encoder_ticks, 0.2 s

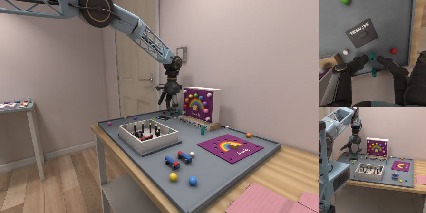R joints -10 79 18 40 -16 61 -66, 951 266 58, 0 6 -100, 5 100 6, 23, tips 0 -24 176, 30 125 157, 0 22 179, -30 125 157. Torso joints 614. Camera 521 -548 280, 39 90 -22, 92 -40 -1
1936,2947,2252,2504,1861,2746,1300,23,0,-24,176,30,125,157,0,22,179,-30,125,157,614

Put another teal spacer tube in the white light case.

1936,2948,2252,2502,1861,2747,1300,13,0,-19,176,30,124,157,0,16,179,-30,124,157,614
